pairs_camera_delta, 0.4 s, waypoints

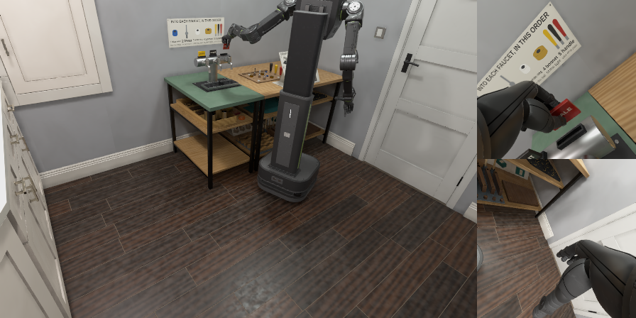R 795 -334 2043, 6 91 40, 44 -39 81, 81, tips 13 -10 103, 18 89 104, 3 90 105, -11 90 102, -24 88 86. L -101 -931 2281, -19 71 68, 58 64 -50, 1, tips 13 -33 105, 20 -46 106, 6 -47 105, -9 -36 47, -18 -35 43. Base. Camera 1515, 5 -84 -55

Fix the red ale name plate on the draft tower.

R: position x=+0 y=+0 z=+0 rotation rx=-0.1 ry=+0.0 rz=+0.0 thumb thumb_x=+0 thumb_y=+0 thumb_z=+0 index index_x=+0 index_y=+0 index_z=+0 middle middle_x=+0 middle_y=+0 middle_z=+0 ring ring_x=+0 ring_y=+0 ring_z=+0 little little_x=+0 little_y=+0 little_z=+0 | L: position x=-20 y=+19 z=-10 rotation rx=+1.0 ry=-0.7 rz=+0.8 grip=-1 thumb thumb_x=+3 thumb_y=-20 thumb_z=-9 index index_x=-3 index_y=+11 index_z=-4 middle middle_x=-2 middle_y=+9 middle_z=-5 ring ring_x=+0 ring_y=+1 ring_z=+0 little little_x=+1 little_y=+1 little_z=+1 | base forward=+0 left=+0 turn_left=+0.0
